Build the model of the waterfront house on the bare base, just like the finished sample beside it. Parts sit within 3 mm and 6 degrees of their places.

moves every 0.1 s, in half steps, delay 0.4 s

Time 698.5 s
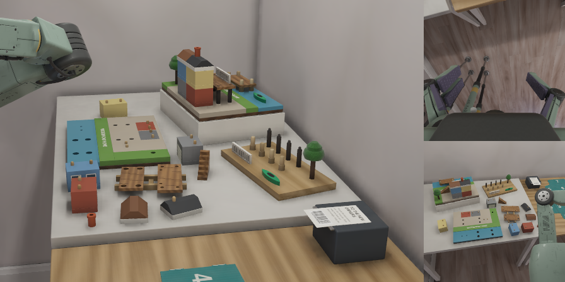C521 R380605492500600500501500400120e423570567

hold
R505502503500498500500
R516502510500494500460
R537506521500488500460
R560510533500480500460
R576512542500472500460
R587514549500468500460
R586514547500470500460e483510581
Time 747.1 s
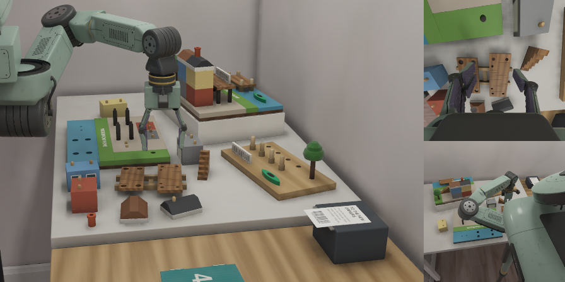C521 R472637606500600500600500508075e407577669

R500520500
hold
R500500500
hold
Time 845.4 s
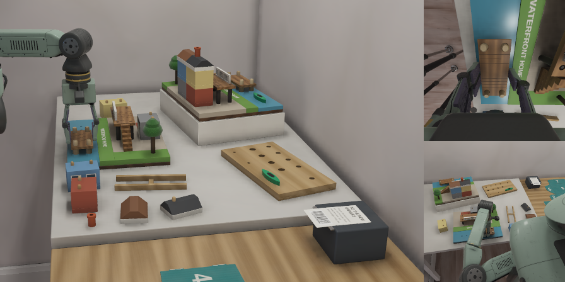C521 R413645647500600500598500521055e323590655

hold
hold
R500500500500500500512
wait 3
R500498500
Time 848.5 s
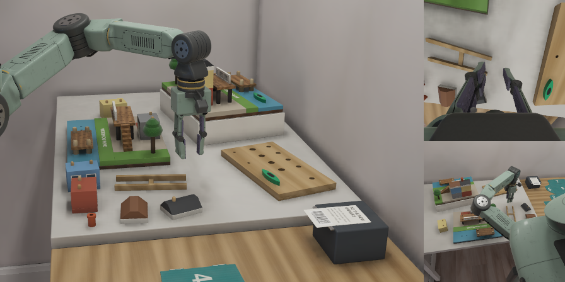C521 R492636604499600500593501537036e418580650

R608504491500494497500
R598508492e564514412
R573518495500498497500e545514432
R544528499502498496500
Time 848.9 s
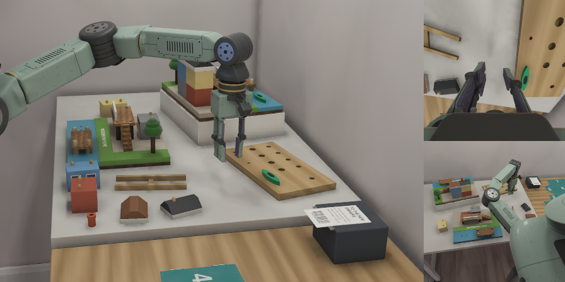C521 R516636601499600500592501540036e436584635

R520532504
R507528505
R503516503
hold
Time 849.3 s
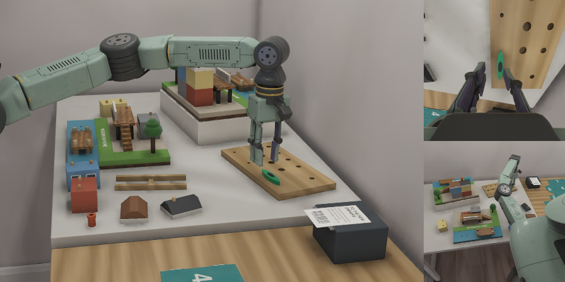C521 R533639598499600499591501542036e447587620

hold
hold
hold
R498510501
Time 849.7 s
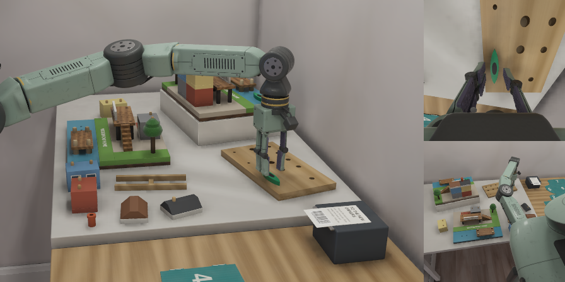C521 R535644599500600500590500543036e448589621

R498518501
R500524503
R498522501
R498514501
R500504500
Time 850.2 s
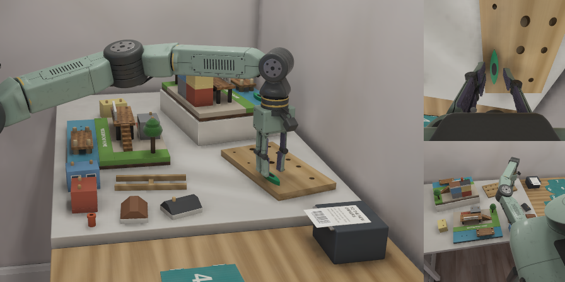C521 R535646599500600500590500543036e447590621

hold
R500500500500500500475
R500500500
hold
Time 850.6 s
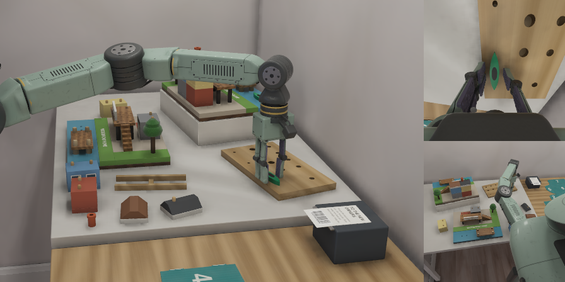C521 R535649599500600500590500543036e447591622

hold
hold
hold
R500498500
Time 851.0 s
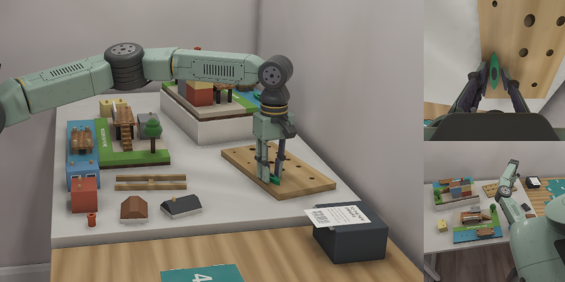C521 R535649599500600500590500543020e447591622

R500488500
R498474501500500500490
R490462506
R476456515
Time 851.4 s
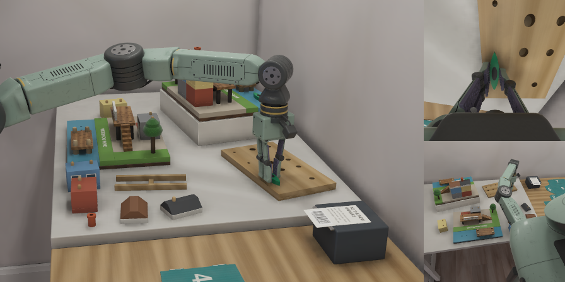C521 R535649599500600500590500543018e447591622

R454454532498502501500
R431452546498504501500
R418454555498504501500
R412456557500504503500
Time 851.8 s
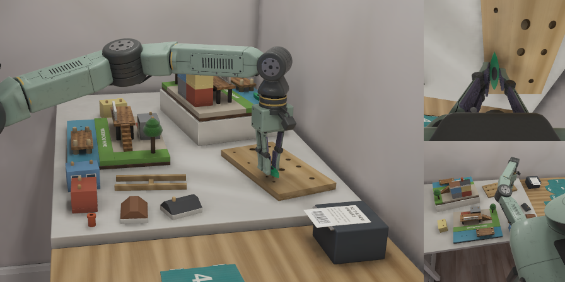C521 R533642600501600500590499543018e445587624

R412460557500504503500
R411460559500506503500
R412458560
R412458557498504501500
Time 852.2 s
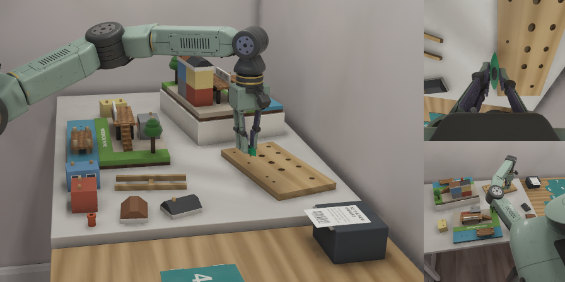C521 R516632611501600500592499540018e431580640

R411460559498504501500
R409462560500506503500
R409466563
R408472561500504503500
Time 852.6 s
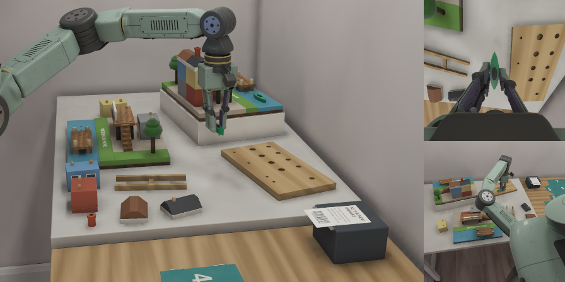C521 R498623623501600500593499537018e412574652

R405480564498506501500
R406488563498506501500
R408496561500504503500
R405502564501504502500
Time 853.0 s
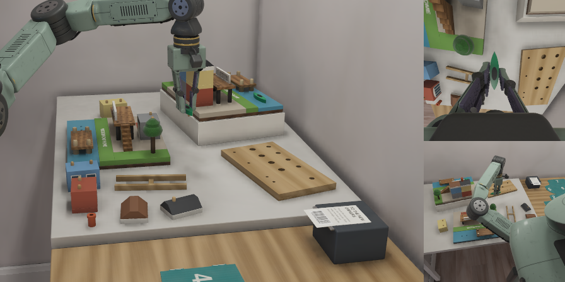C521 R478616636500600500594499534018e392571659

R406510563500506500500
R405518564
R408522561500504503500
R408524561500504503500e410524493
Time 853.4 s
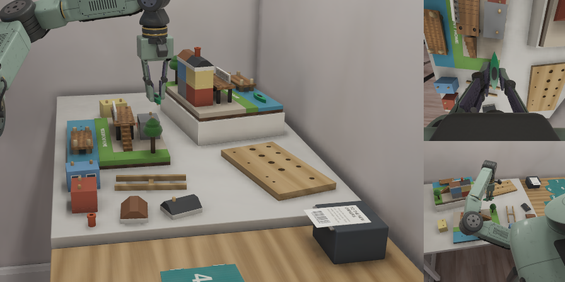C521 R458614648501600500595499531018e371574663

R409524560500506503500e410522488
R408524561e407502475
R408526561500504500500e410502469
R412528560500504500500e420514472
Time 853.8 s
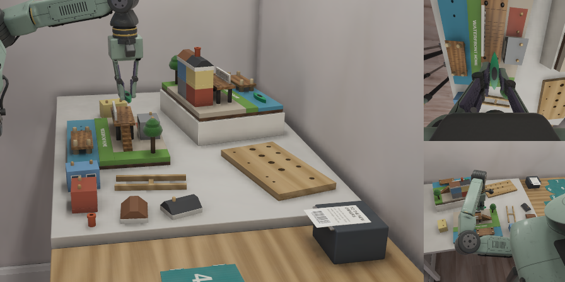C521 R438619661500600500596500527018e350580663

R415540558500506500500e429534476
R421554552e434524473
R442570537501502502500e449512475
R466574522501502502500e468514485
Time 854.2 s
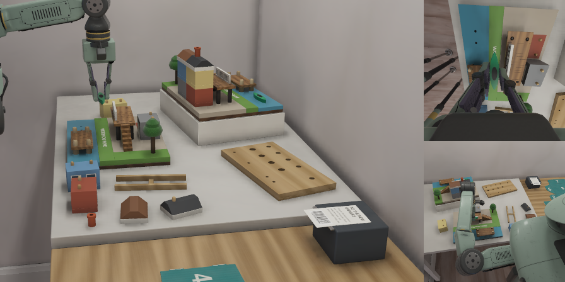C521 R418624674501600500597500524018e331582657

R485562510
R495542504
R500518500
hold
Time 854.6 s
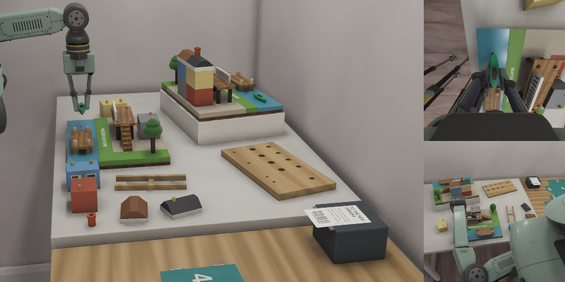C521 R406638682500600500598500522018e321587653

hold
hold
hold
R501502502
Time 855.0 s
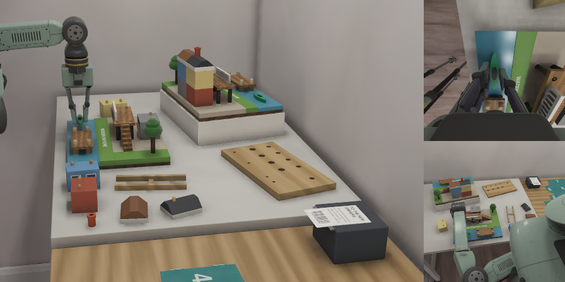C521 R405643682500600500598500521018e320589653

R501508502
R501512502500498500500
R500512500
R500512500
R500512500
R500512500
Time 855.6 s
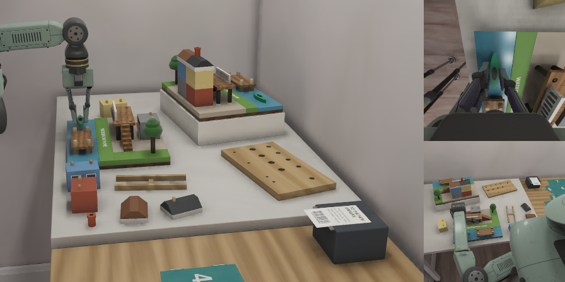C521 R405645683500600500598500522018e320590653

R500512500
R500512500
R500510500
hold
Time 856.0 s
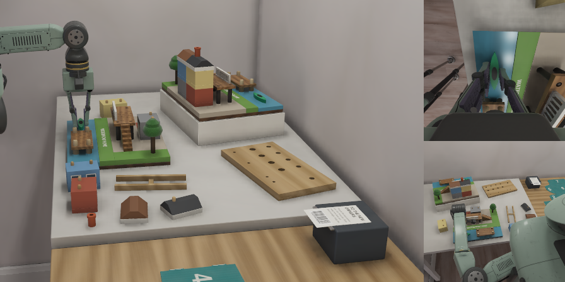C521 R405647683500600500598500522018e320591653

hold
R500500500
hold
hold
hold
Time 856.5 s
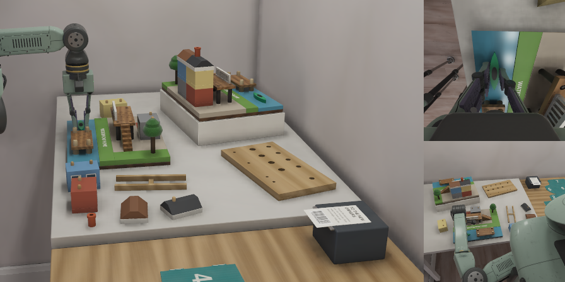C521 R405648683500600500597500522018e320592653

R500500500500500500512
hold
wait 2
R500498500
R500492500
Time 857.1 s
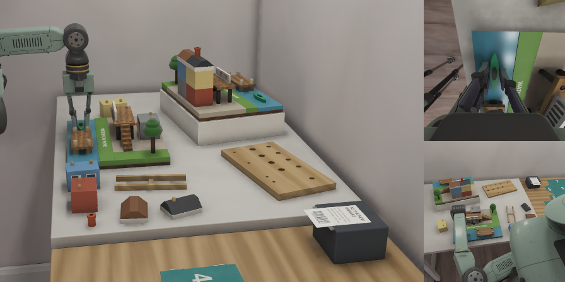C521 R405648683500600500597500522026e320592653

R500480500500500500540
R500460500500500500540
R500448500500500500540
R500456500500500500538
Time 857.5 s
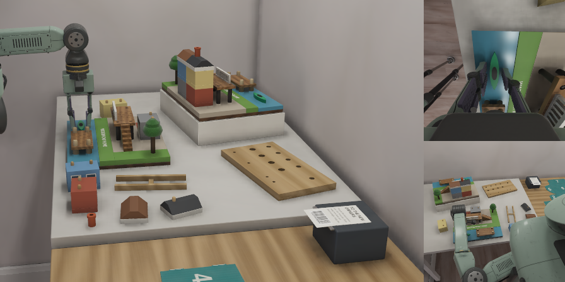C521 R405647683500600500597500522030e320591653

R500474500
R500488500
hold
hold
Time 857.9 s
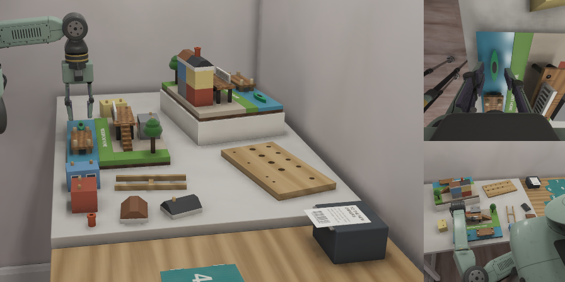C521 R405638683500600500597500522049e320587653

hold
B498501500
B489506500
B477512500
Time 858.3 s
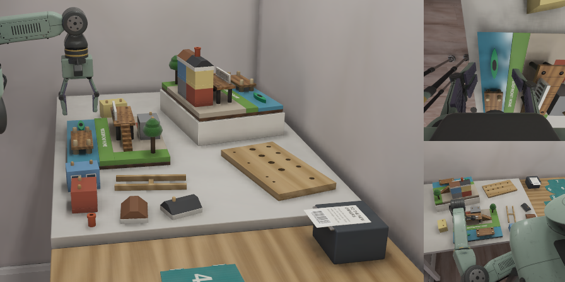C521 R405637683500600500598500522072e321587653

B469517500
B472516500
B484509500
hold
hold
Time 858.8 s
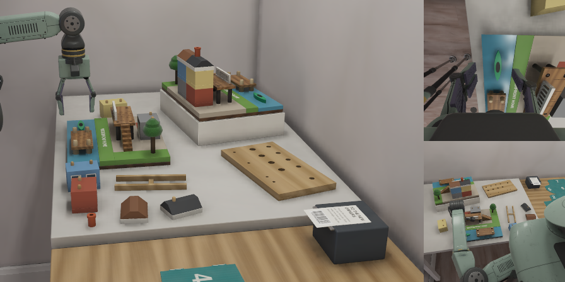C521 R399637684500600500598500522072e312586655

hold
hold
hold
R504500489
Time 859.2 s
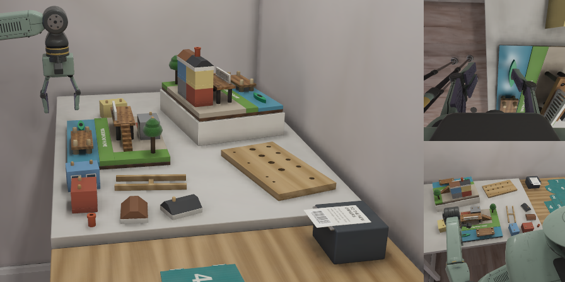C521 R392637686500600500598500522072e307587656

R508498472
R517496446
R524494424
R528494407500502500500
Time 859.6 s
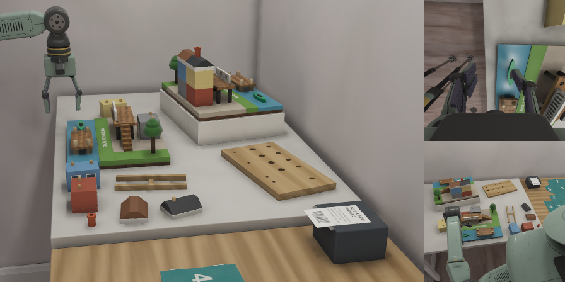C521 R392637686500600500597500522072e308586656

R530494397
R530494394
R532494390
R532492393e535470510
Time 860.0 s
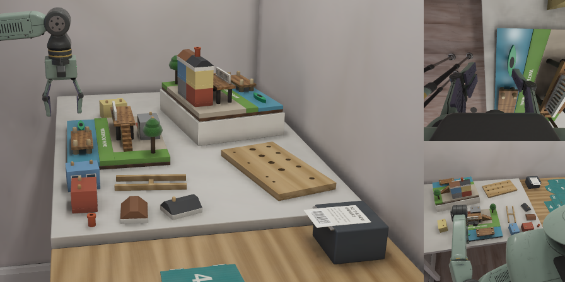C521 R397636673500600500598500522072e309584656

R533492392497502500500e546464510
R532494393e557486523
R533494392e572500531
R532494393499502498500e582494527
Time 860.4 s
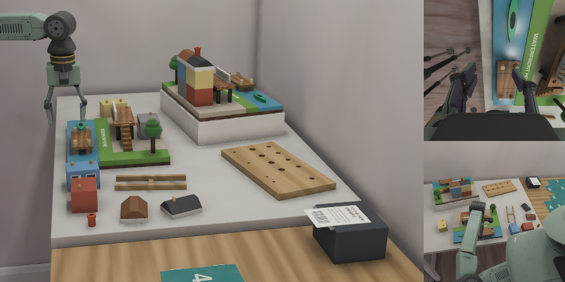C521 R403635651500600501598500522072e314579658

R532492393e596498528
R532492390e609494525
R533494392497502500500e623500520
R533492392e638506513
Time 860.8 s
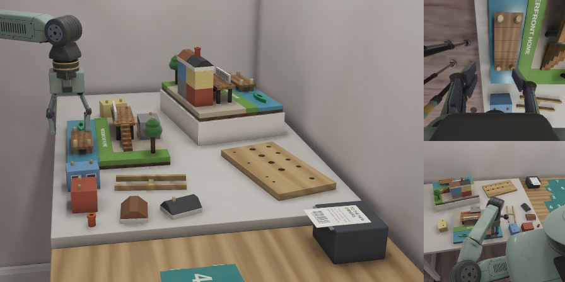C521 R410633629500600501598500521072e329575663

R532494393e643508500
R533494392e650508487
R533494392e645496469
R532496396497502500500e639502459
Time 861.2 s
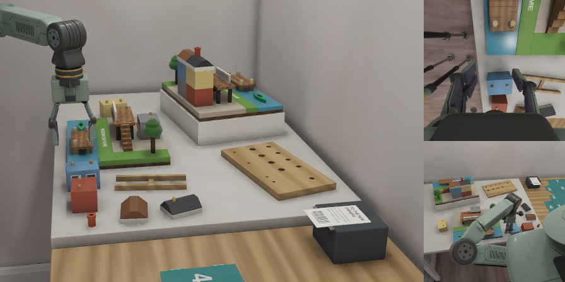C521 R417632606500600501598500520072e354575667

R530502403e624500451
R524512427e595514460
R515520453e567528474
R507526478e538530489
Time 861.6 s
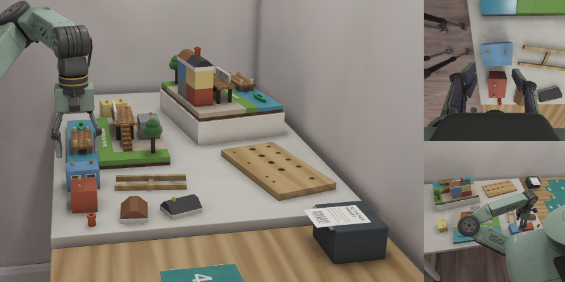C521 R424631584500600501598500519072e385574662

R503528492e516520497
hold
R500504500
hold
